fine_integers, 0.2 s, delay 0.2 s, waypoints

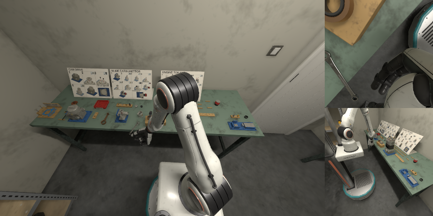R 398 404 815, -7 91 -40, 1 -40 -91, 26, tips 22 43 177, 33 90 178, 9 91 178, -14 57 94, -30 55 84. Base. Head 3 49. Camera 19 162 1632, 65 3 -76, 5 -100 0
39804,40416,81526,-19862,-591,628,2647,2163,4266,17669,3344,9020,17820,889,9066,17769,-1411,5676,9371,-3049,5527,8447,0,0,0,538,8635

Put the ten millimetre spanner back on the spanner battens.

40598,40334,81081,-18128,585,-661,2660,2156,4178,17689,3342,9028,17819,903,8993,17794,-1428,5644,9374,-3039,5548,8512,25,-4,0,720,8650
